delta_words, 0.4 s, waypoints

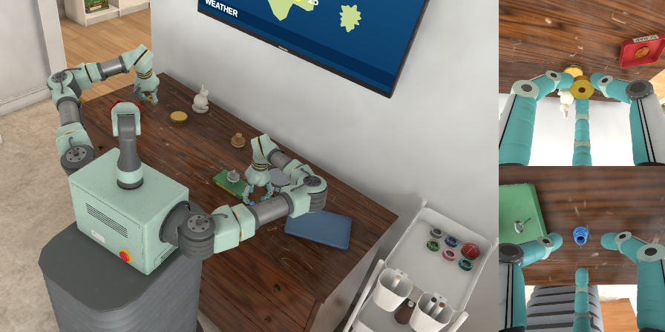R 161 1153 1183, 0 100 0, 31 0 -95, 54, tips 0 -35 147, 30 17 147, -31 18 147. L -281 990 1529, 7 93 36, -99 10 -9, 24, tips 0 20 147, 18 -10 146, -18 -10 146. Base. Camera 1216, 8 65 76, 99 -12 0

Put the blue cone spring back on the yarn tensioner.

R left 1 down 7 away 1 cw 3 close 11t500505500i496497500m505497500 L right 0 close 15t499490496i489506494m512508493 B500500500
